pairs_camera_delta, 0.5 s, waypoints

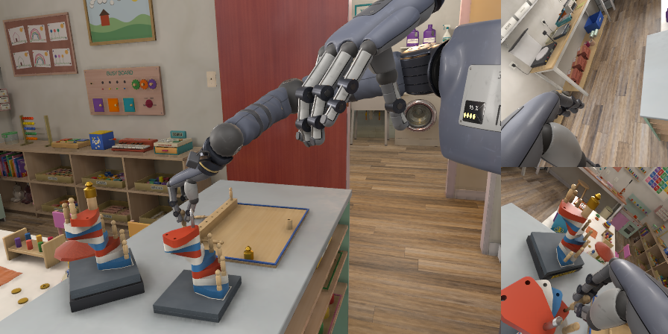R -159 116 941, -4 96 27, -90 -15 42, 1, tips 15 38 124, 24 51 126, 6 57 125, -10 43 55, -22 42 51. L 113 -45 430, 5 96 26, 94 -13 30, 96, tips 15 12 123, 21 -106 124, 4 -106 125, -13 -107 122, -28 -104 102. Base. Camera 541, -5 -96 -26

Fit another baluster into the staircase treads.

R: position x=+0 y=+11 z=+4 grip=-1 thumb thumb_x=+1 thumb_y=+11 thumb_z=-3 index index_x=-2 index_y=-5 index_z=-2 middle middle_x=+0 middle_y=-7 middle_z=-3 ring ring_x=+0 ring_y=-1 ring_z=+0 little little_x=+1 little_y=+0 little_z=+0 | L: position x=+0 y=+0 z=+0
